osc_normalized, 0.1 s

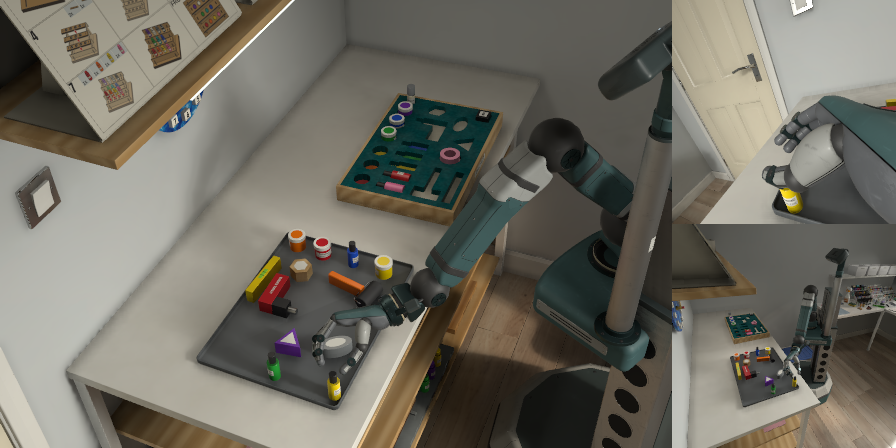R 219 671 99, -33 82 -47, 88 44 16, 31, tips 15 24 124, 21 69 125, 4 70 125. Base. Camera -615 1258 1338, 60 -45 -66, -63 -77 -6

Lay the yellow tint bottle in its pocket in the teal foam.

[-0.005, -0.004, -0.023, 0.000, 0.000, 0.000, 0.37, 0.000, 0.010, 0.000, 0.000, 0.000, 0.000, 0.000, 0.000, 0.000, 0.000, 0.000, 0.000]
